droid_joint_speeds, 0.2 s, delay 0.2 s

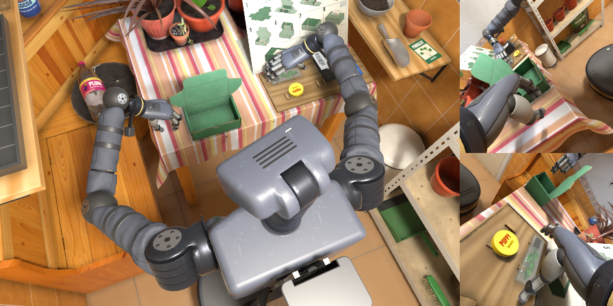R joints 58 38 -36 44 91 -88 -100, 628 -362 794, 17 5 -98, 1 100 5, 96, tips 15 -30 112, 21 122 113, 4 123 114, -12 124 111, -29 119 90. L joints 52 32 -41 82 91 -90 -62, 541 136 850, -1 -7 -100, 14 99 -7, 28, tips 15 -26 124, 23 -68 126, 6 -68 125, -10 -41 66, -22 -39 59. Torso joints 617. Base. Camera -84 161 1880, 40 -16 -90, -38 -93 0

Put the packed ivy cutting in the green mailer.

[0.00, -0.01, 0.00, -0.01, 0.00, 0.00, -0.01, 0.00, 0.001, 0.011, 0.005, 0.000, -0.008, 0.004, 0.000, -0.006, 0.006, 0.000, -0.005, 0.005, 0.001, -0.006, 0.010, 0.00, 0.00, 0.00, 0.00, 0.00, 0.00, 0.00, 0.71, 0.000, 0.000, 0.000, 0.000, 0.000, 0.000, 0.000, 0.000, 0.000, 0.000, 0.000, 0.000, 0.000, 0.000, 0.000, 0.000, 0.000, 0.000, 0.00]
